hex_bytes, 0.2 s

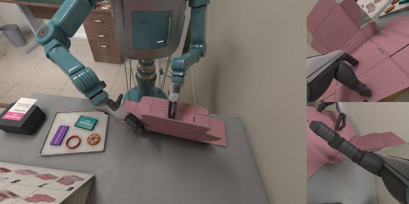R -106 503 266, -3 95 -31, 95 -8 -32, 96, tips 122 1 31, 26 146 93, 5 154 102. L 120 580 440, 0 100 -9, 10 9 99, 90, tips 14 5 125, 21 -98 127, 3 -103 124. Base. Camera 1333, 4 77 63, 100 -5 0

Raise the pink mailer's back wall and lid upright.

93D87C6E080C88E7E600080080080080E7EA8338008008008008008008008008003698008197FF7FD7E7802800800800800800800
